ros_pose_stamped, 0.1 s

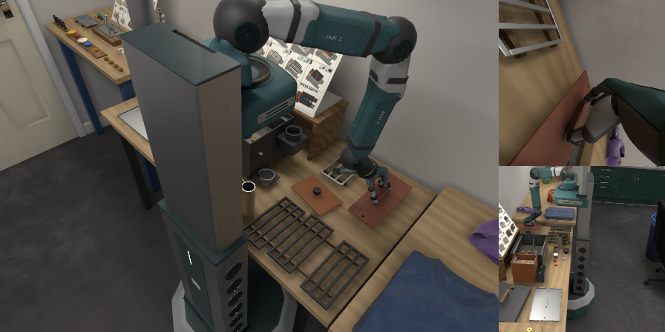R 455 -269 806, 1 -50 -87, 100 1 1, 43, tips 16 7 125, 14 85 125, 6 44 63. Base. Camera -377 -481 1658, 49 51 -70, 73 -69 1
pose: {position: {x: 0.4551, y: -0.2689, z: 0.8062}, orientation: {x: 0.680, y: 0.686, z: -0.180, w: 0.187}}
gripper: {position: 0.0428}
thumb: {thumb_x: 0.0160, thumb_y: 0.0070, thumb_z: 0.1246}
index: {index_x: 0.0143, index_y: 0.0853, index_z: 0.1252}
middle: {middle_x: 0.0063, middle_y: 0.0444, middle_z: 0.0628}
base: {forward: 0.0000, left: 0.0000, turn_left: 0.000}

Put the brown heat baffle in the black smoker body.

pose: {position: {x: 0.4551, y: -0.2690, z: 0.8136}, orientation: {x: 0.680, y: 0.686, z: -0.180, w: 0.187}}
gripper: {position: 0.0275}
thumb: {thumb_x: 0.0165, thumb_y: 0.0388, thumb_z: 0.1196}
index: {index_x: 0.0174, index_y: 0.0536, index_z: 0.1195}
middle: {middle_x: 0.0063, middle_y: 0.0444, middle_z: 0.0627}
